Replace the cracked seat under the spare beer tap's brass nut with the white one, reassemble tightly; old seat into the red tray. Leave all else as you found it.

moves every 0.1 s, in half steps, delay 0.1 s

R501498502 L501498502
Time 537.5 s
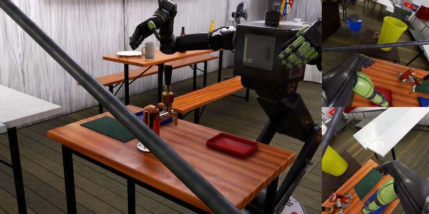C518 R485546621505559420403523511096t515488623i521606624m504606625r487607622l472604602e513562716 L592538514431564535535487593096t515512623i521394624m504394625r487393622l472396602e680566530

hold
Ri501500500r500489501l500498501
Ri502500500m501500500r500458494l502476507
Ri502500500m502500500r502437467l506446496
Rm502500500r503451448l507440468
Rl505463455
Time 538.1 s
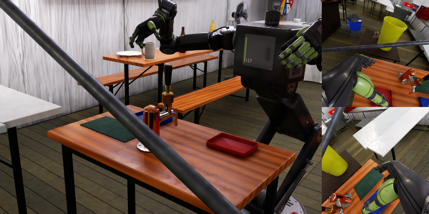C518 R485546621505559420403523511096t515488623i523605624m505606625r489549601l476560605e512562716 L592538514431564535535487593096t515512623i521394624m504394625r487393622l472396602e680566530

Rl501490466
hold
Rr500500498l500502495
Rr500501496l501501497
Rr500501496 Li501500500r500511501l500502501
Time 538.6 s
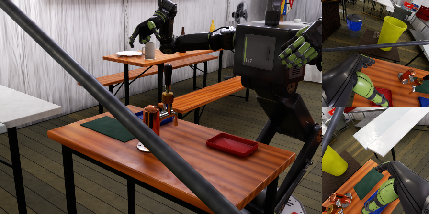C518 R485546621505559420403523511096t515488623i523606624m506606625r490539569l478539561e512562716 L592538514431564535535487593096t515512623i521394624m504394625r487393622l472396602e680566530

Rr500500498l500500499 Li502500500m501500500r500542494l502524507
Rr500500499 Li502500500m502500500r502563467l506554496
Lr503549448l507560468
Ll505537455
Ll501510466
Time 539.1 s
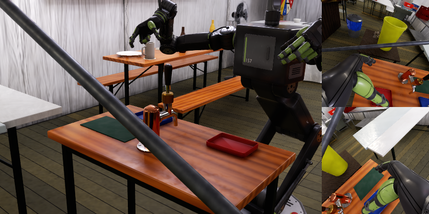C518 R485546621505559420403523511096t515488623i523606624m506606625r490540566l479539560e512562716 L592539514431564535535487593096t515512623i523395624m506394625r490460579l478460585e680566530

hold
Rt500501500i500499500m500499500 Lt500499500i500501500m500501500r500499495l500499494
R507502492t500512501i500485501m500488500 L489504504498502501500t500488501i500515501m500512500
R514508476499502503500 L468516505498508501500t500488501
R521518456501502506500t500513501i501489500m500488500 L443532505497514502500t500486501i501512500m500512500
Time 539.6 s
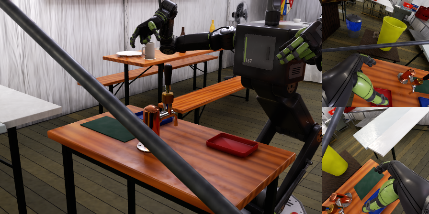C518 R486547620504559420403523511087t515495624i523595626m506599625r490540566l479539560e512562715 L590539515432564535536488592087t515505624i523405626m506401625r490459566l479461560e679566530

R527528436504502507500t500504500m500495500 L420546505495518503500t500488500m500512500
R531530426502504508500t500504500i500499500m500495500 L407552507494522506500t500494500i500505500m500505500
R534532423502504508500t500509500i499495500m500496499r500500499l500500499 L403554508494522506500t500496500i500505500m500505500
R533532425502504508500t500502500i500499500m500499500r499500500l501500500 L404554509493522504500t500494500i500503500
R533530425502504508500t500499500i500501500r499500500 L404552509493522504500t501483499i499507500m500507499r500500497l501499498
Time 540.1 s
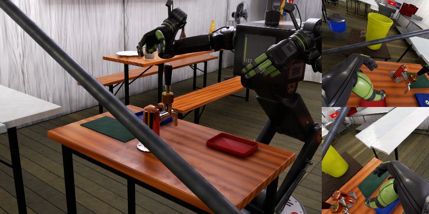C518 R493555601498562421402515515066t515507625i523587625m506589625r490540566l479539559e509565700 L567553516437564545553493584063t515492624i524415625m506414625r490459566l479461560e665575529

R534530427502504508500m500501500r500500501 L404552509493522504500t500495500i500503500m500503500r500500499l500499499
R535530424502504508500 L404554509493522504500t500505500i500499500m501500500r500500501l500500501
R535532424502504508500e508502426 L417548509495518503500l500500501
R535532424502502508500e506478434 L437536507498514504500m500498500
R533530425502502508500r500500499e507466436 L465518504498508504500
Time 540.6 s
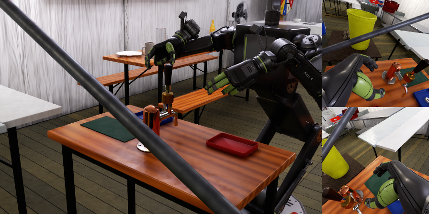C518 R502565580490563423402508518070t515505625i524589625m506590625r490540567l479539560e510567679 L542567519445564553569499572058t515489624i524416625m507416625r490459566l479461560e646582531

R534530427502504508500e508460438 L489506504
R532526435502504508500e512460437
R525518451501502506500e511464452
R512510472e507478475 L501496502
R503502494501500502500
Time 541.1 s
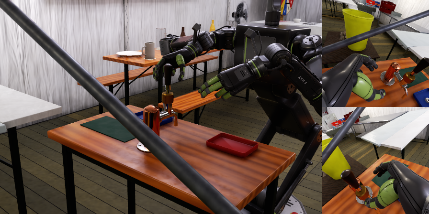C518 R509572563484564425402500521070t515504624i524589625m506590625r490540566l479539560e512557663 L539568519446564554571500571060t515490624i524416625m506416625r490459566l479461559e642583532

hold
hold
R501498502
hold
hold
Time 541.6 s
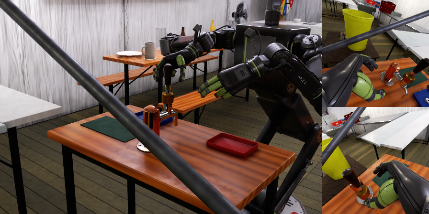C518 R509572562484564425402500521070t515504624i524589625m506590625r490540566l479539560e513556662 L539568519446564554571500571060t515490624i524416625m506416625r490459566l479461559e642583532

L502494503
R500498504
hold
hold
R500500500t500501500i500499500m500499500
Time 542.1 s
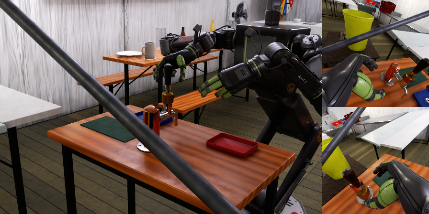C518 R509572562484564425402500521070t515504624i524589625m506590625r490540566l479539560e513556662 L539568519446564554571500571060t515490624i524416625m506416625r490459566l479461559e642583532

R497512488t500505500i500495500m500495500
R497526474
R496536461t500504500i500495500m500495500e512500472
R497540455t500504500i500495500m500495500e515494466
R497536458t500504500i500495500m500495500e513492471
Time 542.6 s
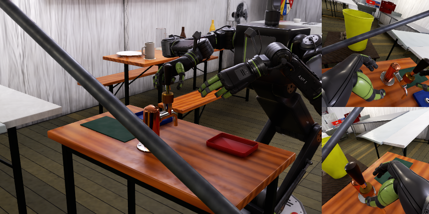C518 R508579555484565425402500521059t515509625i523583625m506584625r490540566l479539560e514557658 L539568519446564554571500571060t515490624i524416625m506416625r490459566l479461559e642583532

R497530467t500504500i500495500m500495500e513492474
R498514485t500504500i500495500m500495500e506492487
R499502498t500504500i500495500m500495500e503498494
Rt500504500i500495500m500496500e500498500
Rt500504500i500495500m500496500
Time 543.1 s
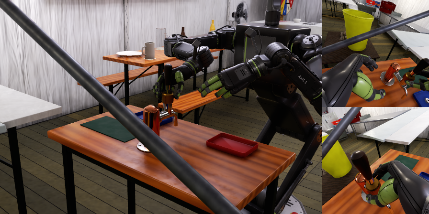C518 R508584549484564425402500521045t515515625i523575625m506576625r490540566l479539560e517555653 L539568519446564554571500571060t515490624i524416625m506416625r490459566l479461559e642583532

Rt500504500i500495500m500496500
R501498502t500504500i500495500m500496500
Rt500505500i501500500m500496500
Rt500499500m500496500
R499498503499492498500t501515497i499492498m500494498r500500499l500500499
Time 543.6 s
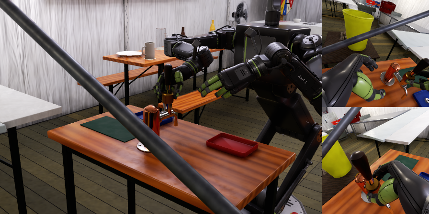C518 R507584549484564425402500521037t515519625i524571626m506571625r490540566l479539560e517555653 L539568519446564554571500571060t515490624i524416625m506416625r490459566l479461559e642583532

R499498503499484498500t502530491i498484496m500487495r500500497l500500497
R498498504500474500500t504541484i497479493m500482492
R495498503500466500500i497480494r500500497l501500497
R495496503498462501500t504540485i497479494m499481493r500500497
R495496503498462501500r500500497l501501498
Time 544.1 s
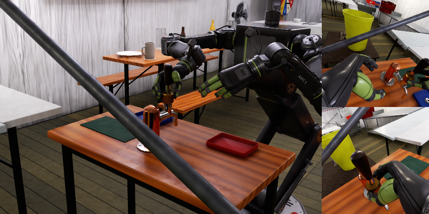C518 R507584549501565424400500500033t516522624i524569625m507570624r490540562l479539556e514555659 L539568519446564554571500571060t515490624i524416625m506416625r490459566l479461559e642583532

R495498503500462500500r500500497l500500498
R497498502500464500500
R497498502500464500500t503540484r500501497l500500498
R497498502500462500500e494500522
R497498502500462500500
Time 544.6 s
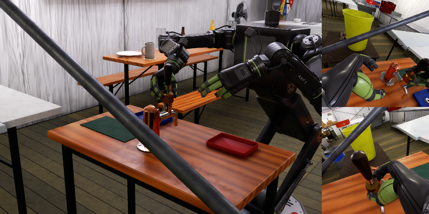C518 R507584549526565428406500465033t516521624i524569625m506570624r490540558l479540553e510554669 L539568519446564554571500571060t515490624i524416625m506416625r490459566l479461559e642583532

R497498502499462498500i498479493r499501499l500501499
R497498502499462498500
R496498500500464500500
R497496499501464502500r500501499l500501499
R497496499500466500500
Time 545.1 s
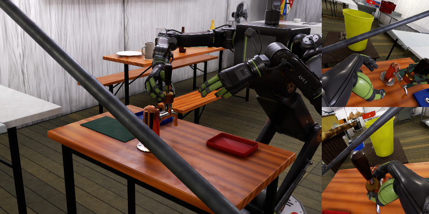C518 R507584549548564440422500438033t516522624i525569625m506570625r490541557l478541552e510552670 L539568519446564554571500571060t515490624i524416625m506416625r490459566l479461559e642583532

R498496501499478498500
hold
R502496503498498501500
hold
hold
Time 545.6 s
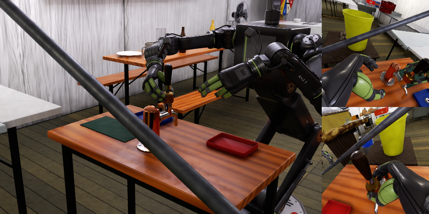C518 R506584548557564448433500426033t515522624i525569625m506570625r490542556l478542551e511556667 L539568519446564554571500571060t515490624i524416625m506416625r490459566l479461559e642582532

hold
hold
R501494506
R502492508
hold
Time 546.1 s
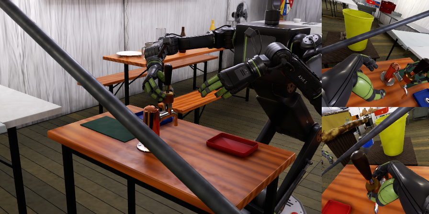C518 R507584549557564448433500426032t515522624i525569625m506570625r490542556l478542551e511556668 L539568519446564554571500571060t515490624i524416625m506416625r490459566l479461559e642582532

hold
R503492510t503537486i497480494m500482493r500501500
R503494526500504500500t501519495i498490497m500491497
R508494537500508500500t500499500i500499500m500499500r500499500
R524494521500510500500t500495500i500499499m499499499r500499500
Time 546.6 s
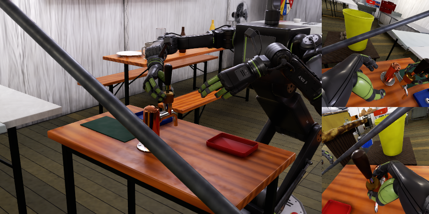C518 R507584550556564447431500427034t516526624i525575626m506575626r490543556l478542551e510555669 L539568518446564554571500571060t515490624i524416625m506416625r490459566l479461559e643582532

R539496491500508500500t499491501i499497499m499498499e503472485
R539496464500506500500t500491500i499497498m500500498r500499502l500499501
R521498453500508500500t500495500i499496499r500499504l500499503
R485500470500510500500t500499500i499499500
R459502494502510499500m501498500r500500507l501499505
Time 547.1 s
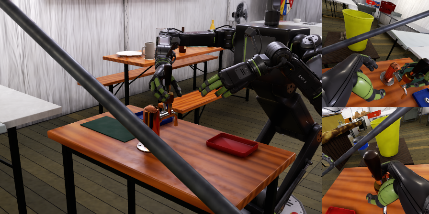C518 R511583544550564442425499434046t515516624i524576625m506578625r490540559l478541553e511550666 L540568519445564554571500571060t515490624i524416625m506416625r490459566l479461559e642583532

R453502523502510499500
R460498546500510500500t499502500m500499501r500500504l500500503
R472496560498510501500t497507500i500501500r500500502l500500502
R495498556498510501500t496511499
R528500532500510500500
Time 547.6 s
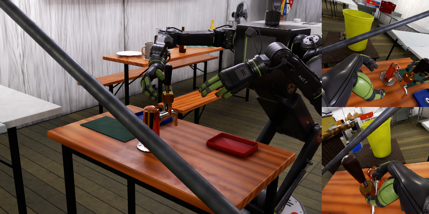C518 R502584552545564438419500441046t515515625i524576625m506577625r490540566l478540558e509549672 L539568519446564554571500571060t515490624i524416625m506416625r490459566l479461559e642583532

R547498505500510500500t500501500l501500501
R549496476500510500500
R544498456500508500500i500498500
R529498446500506500500t501499500i500494500l500499500
R507498452499506498500i500493500m500495499
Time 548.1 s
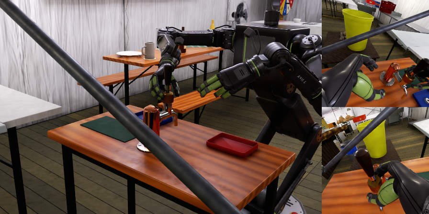C518 R510584548539564434414499449047t515518624i524579626m506581626r490540566l479540559e509548671 L539568519446564554571500571060t515490624i524416625m506416625r490459566l479461559e642583532

R477498476500510500500i500498500m500495499
R464496502500508500500m500499500
R461498529500510500500i500501500
R468498553500510500500t499501500i500501500
R483498563500510500500t497506500
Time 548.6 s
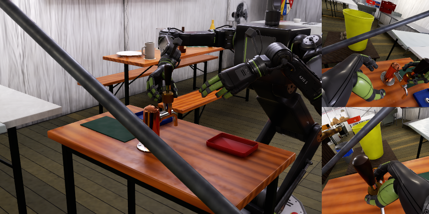C518 R505584546534564431410500456050t518511625i524576626m506576625r490540566l479539559e511549667 L540568519445564554570500571060t515490624i524416625m506416625r490459566l479461559e642583532

R504498555500510500500t497509500
R528498528t498507500
R544498496t500501500
R541498467500500500500e507498464
R534498450
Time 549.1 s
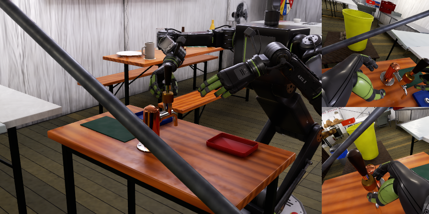C518 R508584554529564429408500462044t514519625i523580626m506576625r490540566l479539559e509551675 L539568519446564554571500571060t515490624i524416625m506416625r490459566l479461559e642583532

R519500445i500494500
R501500453i500494499
R475498480i500498500m500496499
R464494505i500501500
R461498532m501500500
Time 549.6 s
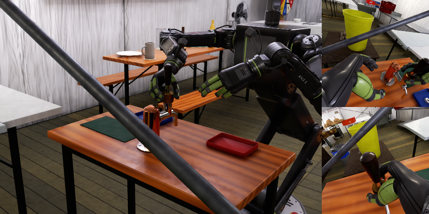C518 R507584544530564429408500461042t515518625i524575625m506576625r490540565l479539559e511550664 L540568519445564554571500571060t515490624i524416625m506416625r490459566l479461559e642583532

R468500553m500501500
R482498561t498506499
R503498554t497509499
R529498527t498507499
R544498496t500501500
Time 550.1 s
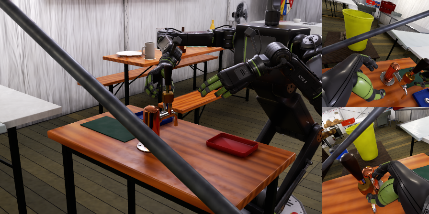C518 R505584555530564429408500462044t515518624i524577625m506577625r490540566l479539559e509550675 L539568520446564554571500571060t515490624i524416625m506416625r490459566l479461559e642583532

R541498467
R533498449i500498500
R519498445t500499500i500493500
R499498454i500494500m501494500e513494455
R473498481i500498500e505492481
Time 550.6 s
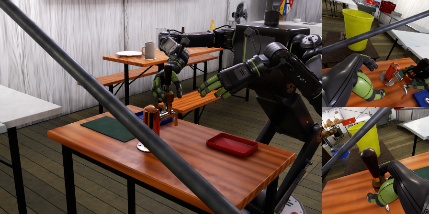C518 R511584545530564430408500461044t515518624i524576626m506578625r490540565l479539559e511551667 L539568519446564554571500571060t515490624i524416625m506416625r490459566l479461559e642583532

R464496505i500501500m500499500e498496504
R461498532e489498529
R468498553e487498549
R483498563t498506500e485496555
R500498556t497509500
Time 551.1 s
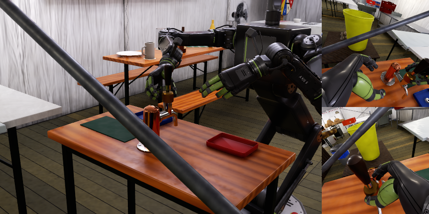C518 R504584550530564430408500461051t517510625i524576626m506576625r490540566l479539559e510550670 L540568519445564554570500571060t515490624i524416625m506416625r490459566l479461559e642583532

R509498532t499507499
Rt500501500
R504498502
hold
R504498502
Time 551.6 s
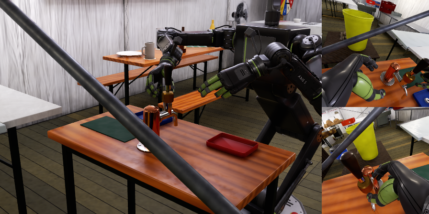C518 R504584555530564429408500461043t515518625i524576626m506576625r490540566l479539559e508550676 L539568519446564554571500571060t515490624i524416625m506416625r490459566l479461559e642583532

R521498497500502500500
R539498487500504500500
R539498468500506500500
R533498449500504500500
R518498443499504498500i500494500
